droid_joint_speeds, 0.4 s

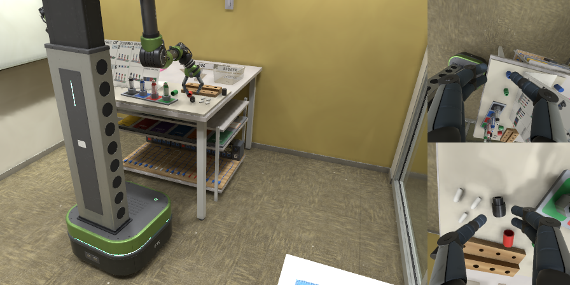R joints -13 -2 90 -39 -79 -102, 474 -197 829, -1 0 -100, -50 87 0, 42, tips 0 -30 145, 12 29 147, -12 29 147. L joints 69 -1 120 31 -92 135, 275 567 1006, 0 0 -100, 97 26 0, 39, tips 0 29 146, 12 -27 147, -12 -27 147. Torso joints 732. Base. Camera -1124 -1146 1437, 80 40 -45, 46 -89 2

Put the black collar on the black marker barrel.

[0.00, 0.03, -0.28, -0.04, 0.20, 0.17, 0.67, 0.000, 0.000, 0.000, 0.000, 0.000, 0.000, 0.000, 0.000, 0.000, 0.00, 0.00, 0.00, 0.00, 0.00, 0.00, 0.69, 0.000, 0.000, 0.000, 0.000, 0.000, 0.000, 0.000, 0.000, 0.000, 0.000, 0.000, 0.000, 0.000]
